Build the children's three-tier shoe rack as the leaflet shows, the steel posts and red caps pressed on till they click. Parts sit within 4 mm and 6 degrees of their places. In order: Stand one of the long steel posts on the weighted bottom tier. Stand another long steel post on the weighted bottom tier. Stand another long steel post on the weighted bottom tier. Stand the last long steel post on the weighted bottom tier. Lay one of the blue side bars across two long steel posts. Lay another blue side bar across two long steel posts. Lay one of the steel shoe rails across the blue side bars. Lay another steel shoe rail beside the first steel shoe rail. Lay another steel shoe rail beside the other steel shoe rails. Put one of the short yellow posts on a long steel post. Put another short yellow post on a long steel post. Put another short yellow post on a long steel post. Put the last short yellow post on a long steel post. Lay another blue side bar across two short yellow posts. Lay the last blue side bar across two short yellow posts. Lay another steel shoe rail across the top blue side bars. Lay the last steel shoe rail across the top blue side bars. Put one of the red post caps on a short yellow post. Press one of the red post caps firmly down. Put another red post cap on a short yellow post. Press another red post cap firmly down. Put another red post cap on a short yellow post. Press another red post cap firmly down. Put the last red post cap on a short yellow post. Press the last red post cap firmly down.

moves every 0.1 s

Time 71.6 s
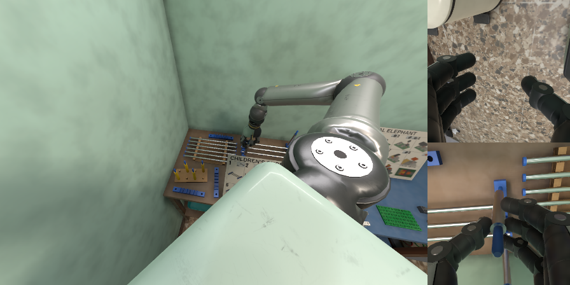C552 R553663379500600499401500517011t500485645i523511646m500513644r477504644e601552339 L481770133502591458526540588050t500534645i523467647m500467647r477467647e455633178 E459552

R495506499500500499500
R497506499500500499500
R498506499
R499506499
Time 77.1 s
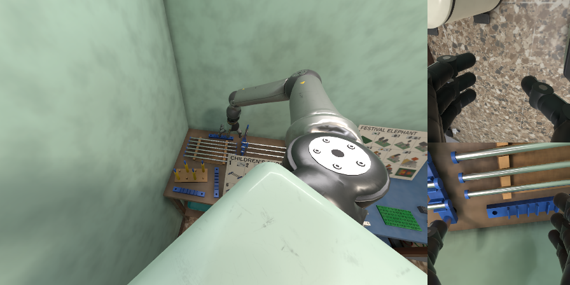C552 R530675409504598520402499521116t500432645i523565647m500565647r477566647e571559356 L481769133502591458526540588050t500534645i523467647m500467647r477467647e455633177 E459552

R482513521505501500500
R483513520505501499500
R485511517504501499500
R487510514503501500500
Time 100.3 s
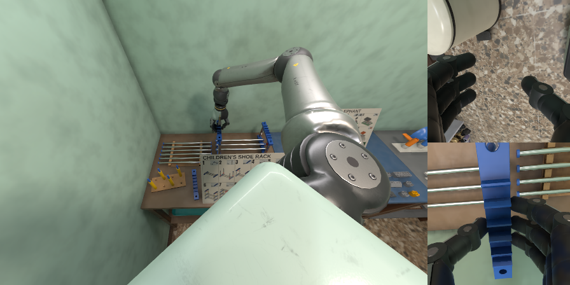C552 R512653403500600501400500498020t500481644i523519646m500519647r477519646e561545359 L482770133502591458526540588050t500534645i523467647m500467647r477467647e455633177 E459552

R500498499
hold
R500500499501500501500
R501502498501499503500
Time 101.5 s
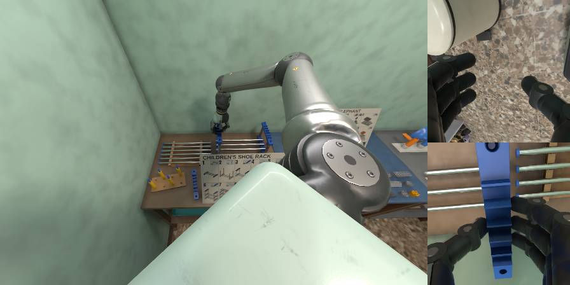C552 R512659403496600502400496497020t500481644i523519646m500519647r477519646e562548359 L481770133502591458526540588050t500534645i523467647m500467647r477467647e455633177 E459552

R500513498
R500511498
R500507498
hold
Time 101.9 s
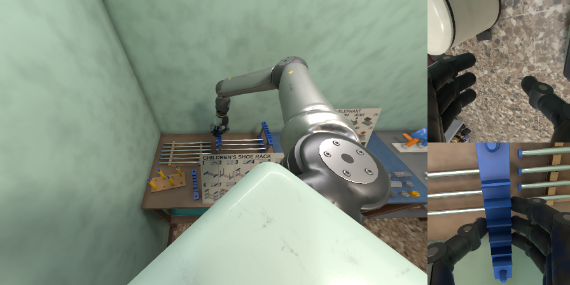C552 R512665403496600502400496497020t500481644i523519646m500519647r477519646e561551359 L482770133502591458526540588050t500534645i523467647m500467647r477467647e455633177 E459552

hold
R500499498
Rt500521491m500485494r500487495
Rt500511496i500494498m500492497r500493498
Rt500501500i500499500m500500501r500500501
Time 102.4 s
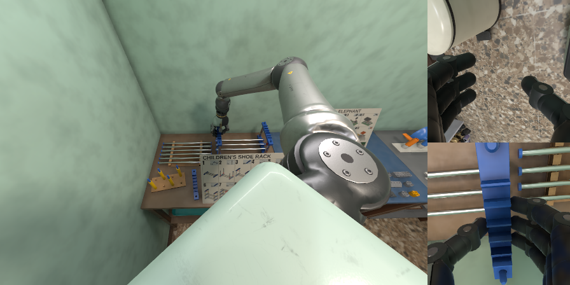C552 R512665403496600502400496497021t500480644i523519646m500519646r477519647e561551359 L482770133502591458526540588050t500534645i523467647m500467647r477467647e455633177 E459552

Rt500499500i500501500m500501500r500501500
Rm500501500
Rt500500499i500501499m500501499r500501499
Rt500500499i500501500r500501500
Rt500496500i500505500m500505500r500505500
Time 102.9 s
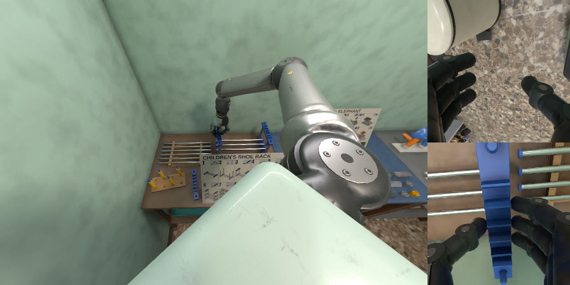C552 R512665403496600502400496497025t500479644i523521646m500521647r477521647e560551359 L482770133502591458526540588050t500534645i523467647m500467647r477467647e455633177 E459552

Rt500494500
hold
Ri500501500
hold
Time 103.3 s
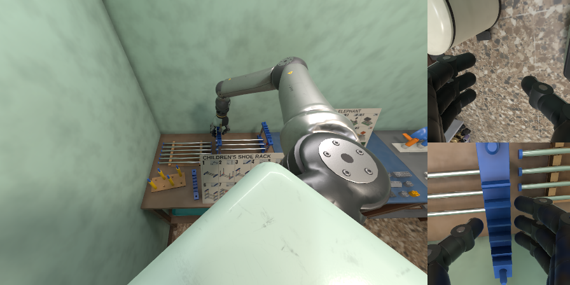C552 R512665403496600502400496497035t500473644i523525646m500525647r477525647e560551360 L482770133502591458526540588050t500534645i523467647m500467647r477467647e455633177 E459552

Rt500500501
R500494498
R500486498
R498478498500499500500
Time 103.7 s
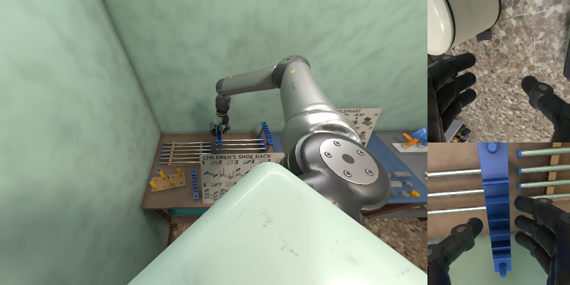C552 R512662403496600502400496497035t500473645i523525646m500525647r477525647e562550359 L482770133502591458526540588050t500534645i523467647m500467647r477467647e455633177 E459552

R495472496500496500500
R485475490501491498500
R471487480501483496500e478488504
R461500473501475495500
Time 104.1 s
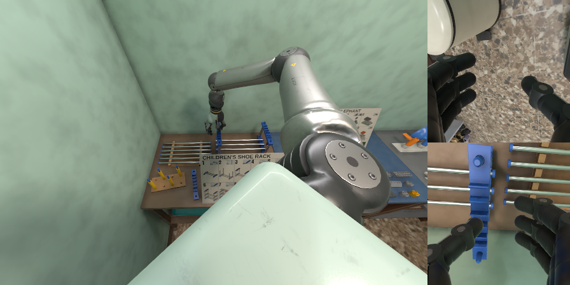C552 R503654397499600502403500477035t500473645i523525646m500525647r477525647e559545360 L481770133502591458526540588050t500534645i523467647m500467647r477467647e455633177 E459552

R457509471501470494500
R459516472502468493500
R462518474504468494500e458511501
R465519474505468495500e463513499
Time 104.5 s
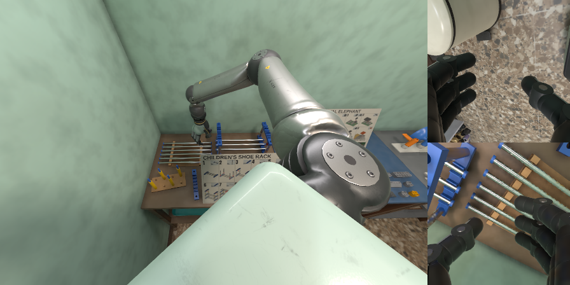C552 R486661386507599508425510435035t500473645i523525646m500525647r477525647e541547361 L482770133502591458526540588050t500534645i523467647m500467647r477467647e456633177 E459552

R466519474505468496500e466517497
R465521474505467496500e465517495
R465523474506467496500
R465526474506469497500e466519491
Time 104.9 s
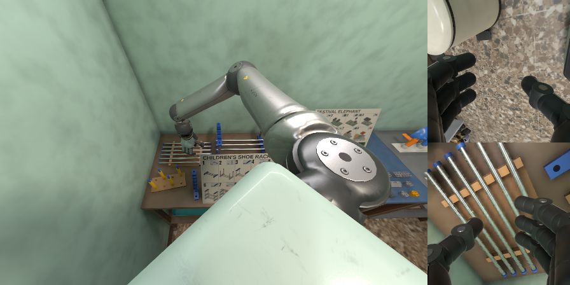C552 R470671376507598519467520408035t500473645i523525646m500525647r477525647e525554359 L482770133502591458526540588050t500534645i523467647m500467647r477467647e457633178 E459552

R465530474506472499500e469526489
R470532478505477500500 Le498501500
R479531484504483500500
R487528489503489500500
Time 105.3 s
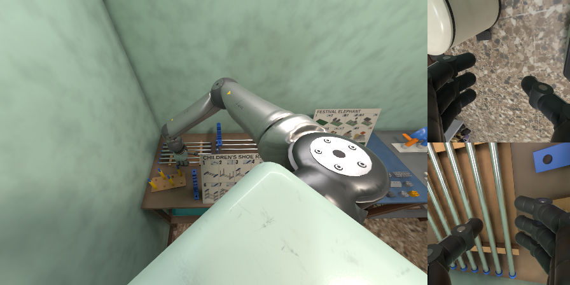C552 R458685368501596526498526404035t500473645i523525646m500525647r477525647e513564354 L482770133502591458526540588050t500534645i523467647m500467647r477467647e457633178 E459552

R493521494502494501500
R498513498501497501500
hold
hold
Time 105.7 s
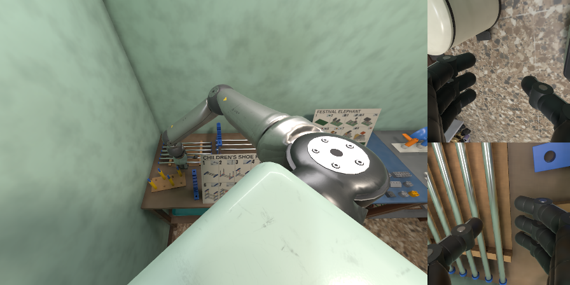C552 R457690367500596528501528404035t500473645i523525646m500525647r477525647e510568352 L482770133502591458526540588050t500534645i523467647m500467647r477467647e457633178 E459552

hold
hold
R501501501t500504500i500497500m500496500r500496500
R501503502t500506500i500496500m500495500r500495500
R502505503i500496500m500495500r500495500
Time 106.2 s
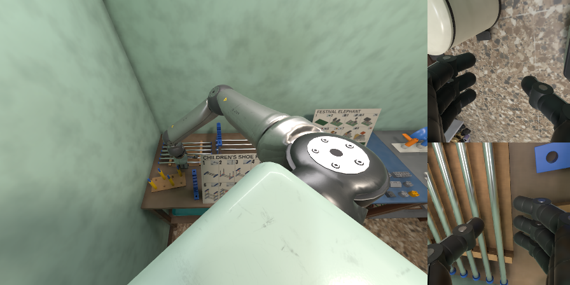C552 R457691368499596528501528404030t500476645i523523646m500523647r477523647e510569352 L482770133502591458526540588050t500534645i523467647m500467647r477467647e457633178 E459552

R502506504500499500500t500504500i500496500m500496500r500496500
R502506505t500503499i500499500m500498500r500498500e504510499
R501507505t500509497i500496499m500495499r500495499e504512498
R502508503t500501500i500498500m500499500r500499500
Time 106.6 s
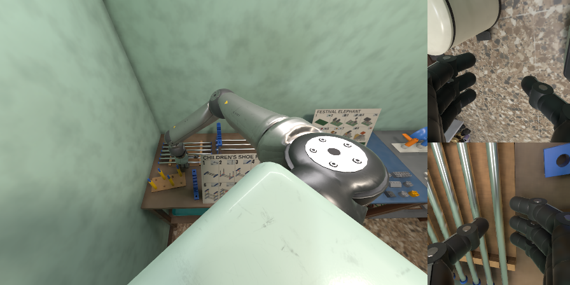C552 R458694370500596527502527404021t500481644i523520646m500519647r477519647e511573352 L482770133502591458526540588050t500534645i523467647m500467647r477467647e457633178 E459552

R501508502
R501508502
R500508502
R500507502
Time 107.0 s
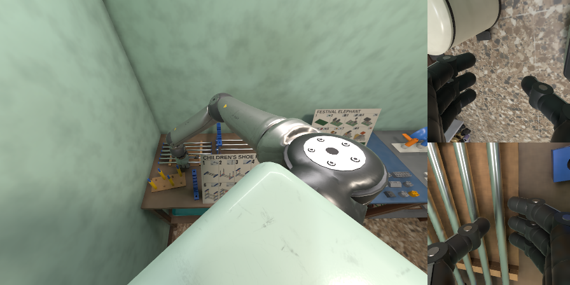C552 R458698371499596528502528404020t500481645i523519646m500518647r477518647e510575350 L482770133502591458526540588050t500534645i523467647m500467647r477467647e457633178 E459552

R501506501t500499500
R501503501
hold
hold
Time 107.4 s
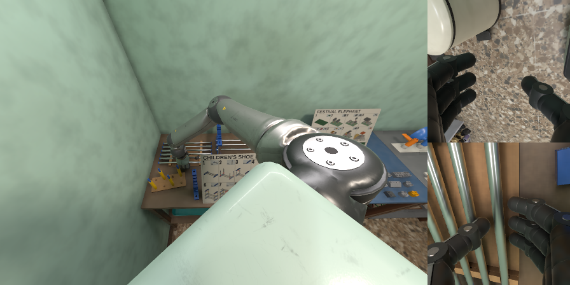C552 R458700372499596528502528404020t500481645i523519646m500518647r477518647e510577350 L482770133502591458526540588050t500534645i523467647m500467647r477467647e457633178 E459552

Rt500503500i500497500m500497500r500496500
Rt500504500i500496500m500495500r500495500
Rt500504500r500495500
Rt500504500i500496500m500495500r500495500
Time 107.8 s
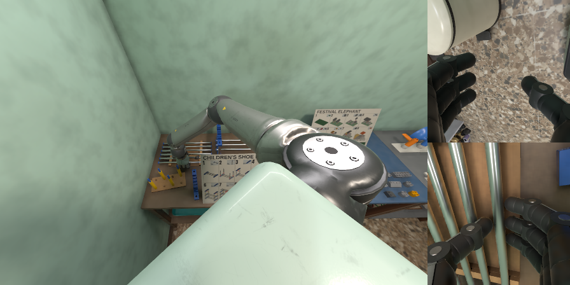C552 R458700372499596528502528404013t500484645i523515646m500515647r477514647e510577350 L482770133502591458526540588050t500534645i523467647m500467647r477467647e457633178 E459552

Rt500504500i500496500m500495500r500495500
R500499499t500504500i500496500r500499500
Rt500501499i500501500m500499499r500498499
Rt500511495i500496498m500494497r500493497
Rt500521489i500490496m500488495r500487495
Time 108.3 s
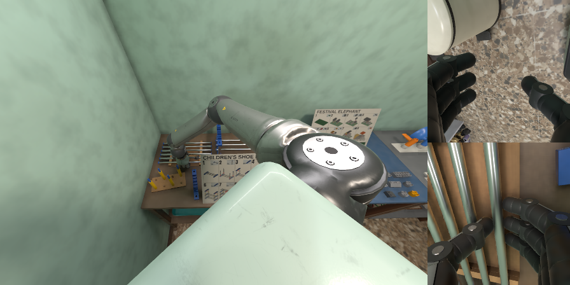C552 R458700372499596528502528404009t500486645i523513646m500512647r477513647e510577350 L482770133502591458526540588050t500534645i523467647m500467647r477467647e457633178 E459552

Rt500525486i500487495m500486494r500485494
R501494499m500486494
R501486499t500524487i500488495m500486494r500485494
R501476500
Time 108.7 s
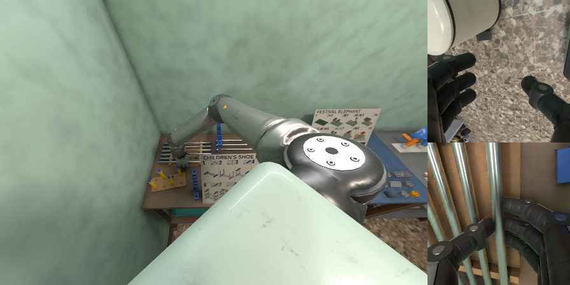C552 R458698372499596528502528404006t500488644i523512646m500511646r477511646e511575351 L482770133502591458526540588050t500534645i523467647m500467647r477467647e457633178 E459552

R500467499499500500500
R500457500
R500447500499500500500
R503442501e513463511
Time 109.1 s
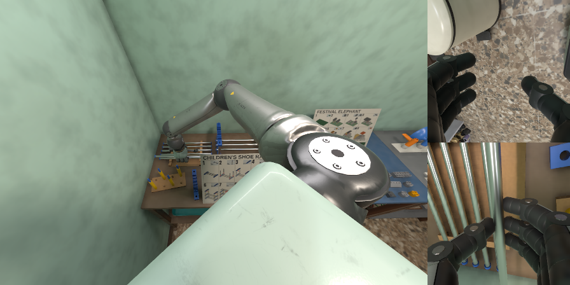C552 R458680372499596527502527404006t500488644i523512646m500511646r477511646e516564356 L482770133502591458526540588050t500534645i523467647m500467647r477467647e457633178 E459552

R507440502498500500500e517461510 Le498500500
R517445507497500499500e526465510
R530452514497500499500e537470509
R542463519497500499500e546476507
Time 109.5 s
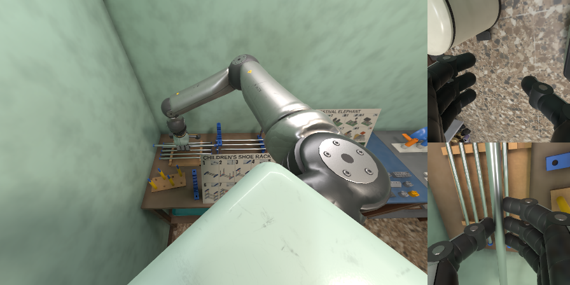C552 R465656375499597524502524403006t500488644i523512646m500511646r477511646e529548360 L482770133502591458526540588050t500534645i523467647m500467647r477467647e457633178 E459552

R550477522496500500500e551485505 Le498500500
R554488525495500500500
R555496526495500500500
R555501525495500499500
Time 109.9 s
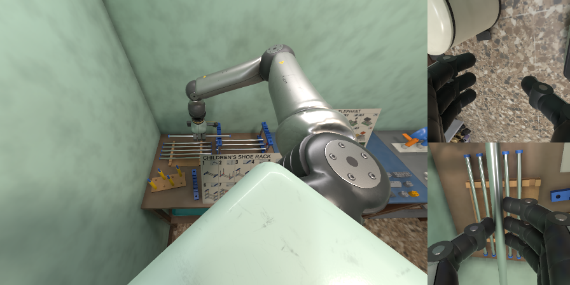C552 R487650385499599517502517401006t500488644i523512646m500511646r477511646e551544361 L482770133502591458526540588050t500534645i523467647m500467647r477467647e456633178 E459552

R554501525495500499500
R555501526495500499500e536500493
R555502525496500500500e533500491
R555502525496500500500e528501492
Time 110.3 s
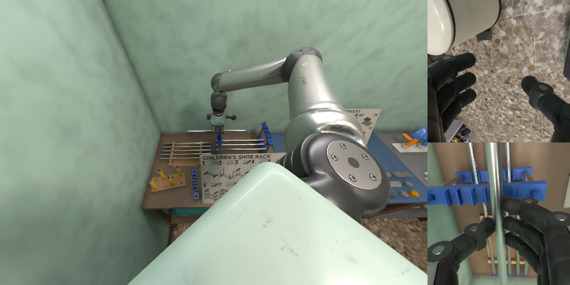C552 R512651397499600509502509400006t500488644i523512646m500511646r477511646e568544358 L482770133502591458526540588050t500534645i523467647m500467647r477467647e456633177 E459552

R555502524496500499500
R552502524496500499500e517508494
R551504523497500499500
R546503520498500500500
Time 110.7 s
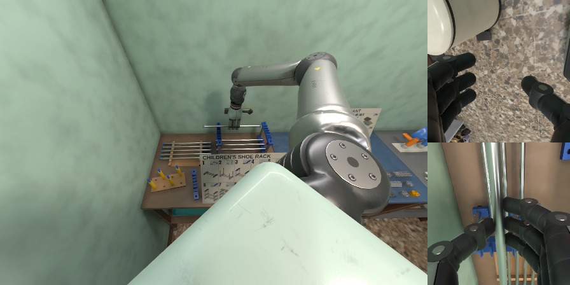C552 R535653407500600502503502400006t500488644i523512646m500511646r477511646e576547355 L481770133502591458526540588050t500534645i523467647m500467647r477467647e455633177 E459552

R540503517498500500500
R531503513
R521504508
R512503504500500499500
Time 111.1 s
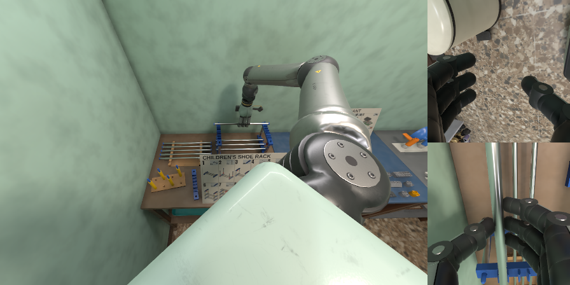C552 R549655414500600500503500400006t500488644i523512646m500511646r477511646e578549354 L481770133502591458526540588050t500534645i523467647m500467647r477467647e455633177 E459552

R505500501
hold
hold
hold
hold
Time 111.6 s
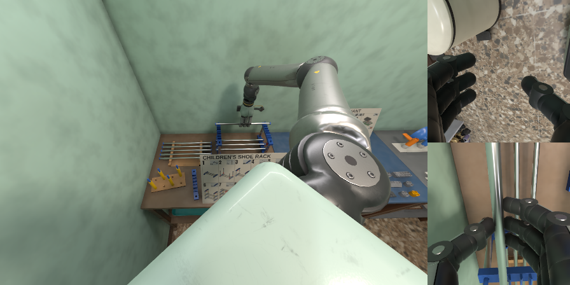C552 R550655414500600500503500400006t500488644i523512646m500511646r477511646e577549354 L481770133502591458526540588050t500534645i523467647m500467647r477467647e455633177 E459552

R499499498t500523488
R498499497
R499498497
hold
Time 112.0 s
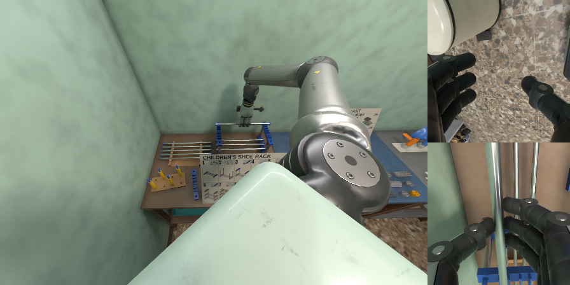C552 R550655414500600500503500400006t500488644i523512646m500511646r477511646e578549354 L481770133502591458526540588050t500534645i523467647m500467647r477467647e455633177 E459552

hold
hold
R501502499500500501500
R502506499
R503507499
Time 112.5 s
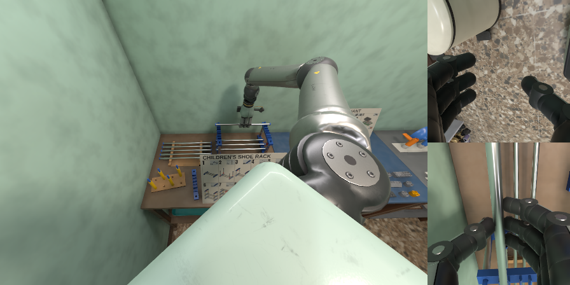C552 R551657414500600500503500400006t500488644i523512646m500511646r477511646e578549354 L481770133502591458526540588050t500534645i523467647m500467647r477467647e455633177 E459552

R502507499500499500500
R501506499
R500506499
R500505498
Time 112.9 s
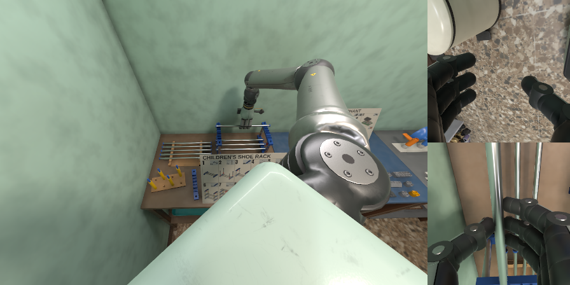C552 R551660414500600500503500400006t500488644i523512646m500511646r477511646e576551355 L481770133502591458526540588050t500534645i523467647m500467647r477467647e455633177 E459552

R500505498
R500506498
R499506498
hold
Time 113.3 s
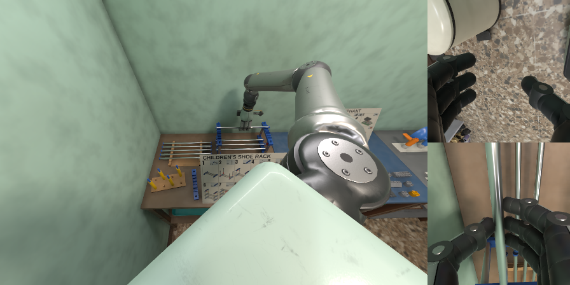C552 R551663414500600500504500400006t500488644i523512646m500511646r477511646e575552355 L481770133502591458526540588050t500534645i523467647m500467647r477467647e455633177 E459552

hold
R501499499
hold
Rt500517492i500490496m500489496r500489495
Rt500506498i500497499m500496499r500496499
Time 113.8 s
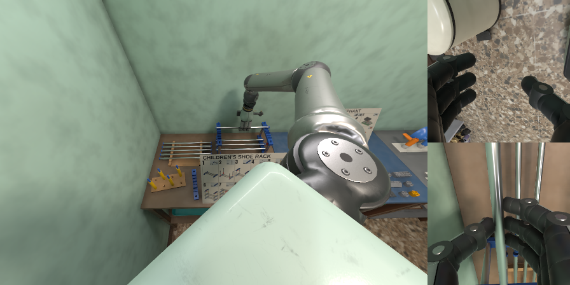C552 R551664414500600500504500400006t500488644i523512646m500511646r477511646e575552355 L481770133502591458526540588050t500534645i523467647m500467647r477467647e455633177 E459552

Rt500499500i500501500m500501500r500501500
hold
Ri500501500m500501500r500501500
Rt500500499i500501500m500501500r500501500
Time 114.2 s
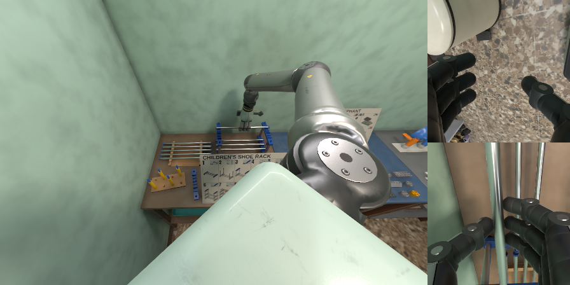C552 R551664414500600500504500400010t500486644i523513646m500513647r477513647e575552355 L481770133502591458526540588050t500534645i523467647m500467647r477467647e455633177 E459552

Rt500498500i500503500m500503500r500503500
Rt500496500i500504500m500504500r500504500
Rt500496500i500503500
Rm500503500r500504500
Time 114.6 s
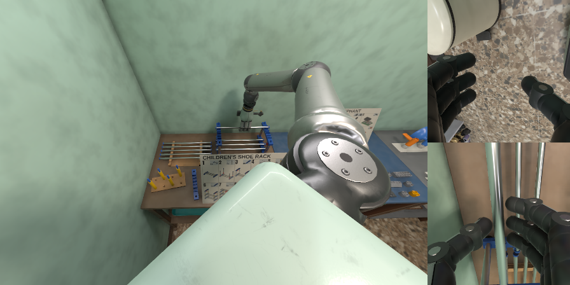C552 R551664414500600500504500400016t500483644i523517646m500516647r477516647e575552355 L481770133502591458526540588050t500534645i523467647m500467647r477467647e455633177 E459552

hold
Rt500498501i500501501
Rm500501500
Ri500501500
R500497498
